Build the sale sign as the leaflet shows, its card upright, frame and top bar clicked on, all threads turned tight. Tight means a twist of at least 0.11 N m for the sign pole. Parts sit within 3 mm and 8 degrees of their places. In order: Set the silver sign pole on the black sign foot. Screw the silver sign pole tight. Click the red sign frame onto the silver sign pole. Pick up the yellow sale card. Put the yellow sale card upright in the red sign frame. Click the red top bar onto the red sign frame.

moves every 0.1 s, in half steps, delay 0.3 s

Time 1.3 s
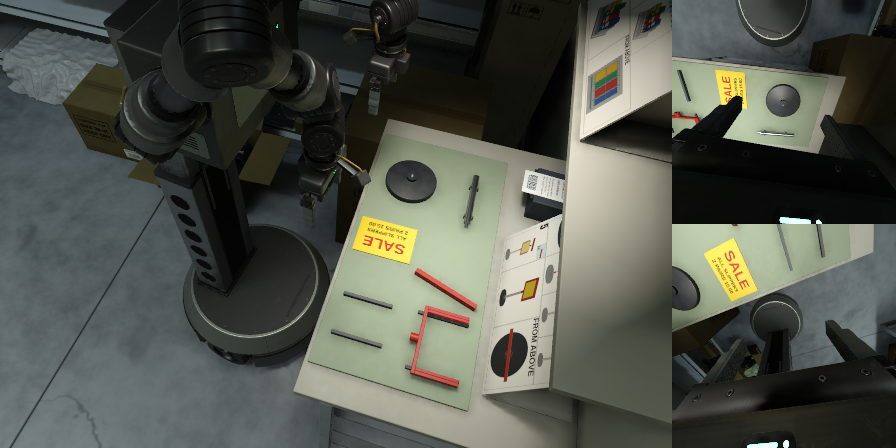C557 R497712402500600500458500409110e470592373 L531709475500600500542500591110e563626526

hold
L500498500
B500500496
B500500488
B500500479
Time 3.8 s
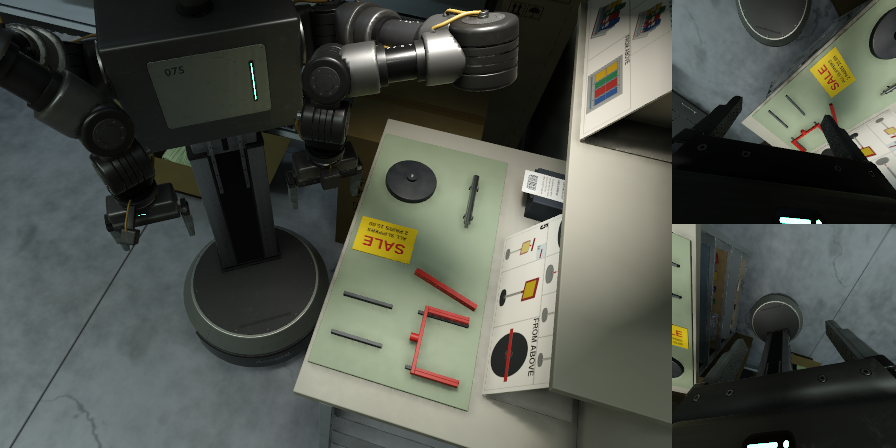C557 R417712380500600500403500474110e381592381 L496709400500600500597500526110e557626411

B500500446
R503500501 B500500453
B500500461
L503500501 B500500469
R502500499 B500500477
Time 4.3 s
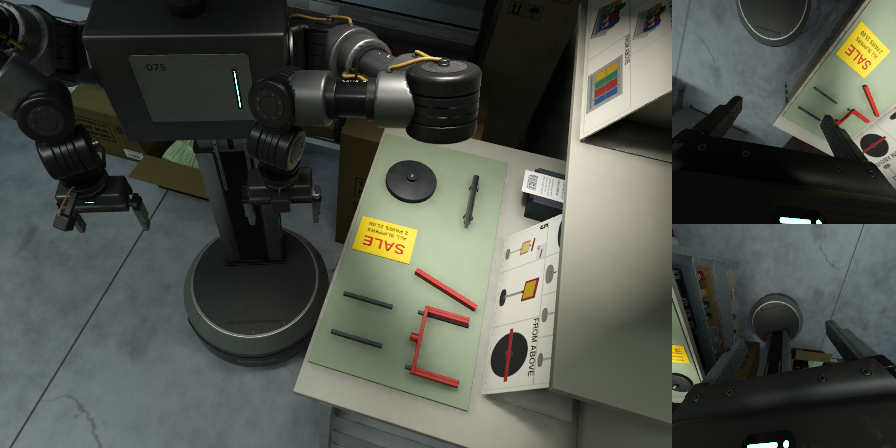C557 R396712386500600500400500497110e360592396 L477709388500600500600500503110e538626384

B500500486
R502500499 L503500501 B501500494
B507500499
B518500501
B531500501
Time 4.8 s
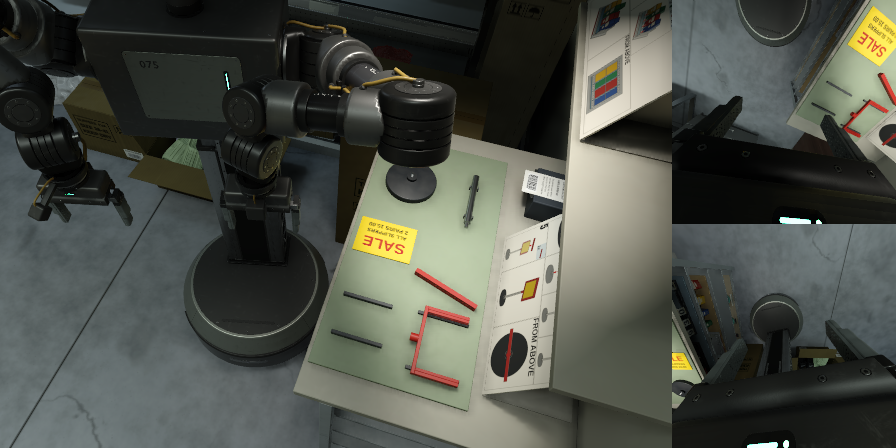C557 R388712390500600500400500506110e353592404 L469709385500600500600500494110e528626373

B543500501
R499504487 B553500501
B559500501
B563500501
B564500501
